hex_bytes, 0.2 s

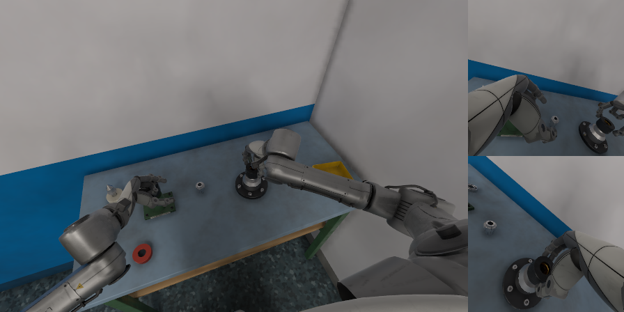R 71 626 501, -1 100 -2, -45 1 89, 56, tips 13 14 134, 26 87 135, 7 87 135, -11 43 71. L -199 547 356, 69 59 41, 50 1 -86, 37, tips 13 -14 134, 16 -88 135, 7 -47 80, -11 -43 71. Base. Head -20 48. Camera 738, 0 75 67, 100 0 0

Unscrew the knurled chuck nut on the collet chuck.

8008048057ED809BED8CC8088288008007D68008007E48058008008007FD7FD7FE800800800A4D800800800800800800800800800800800800800800800800800
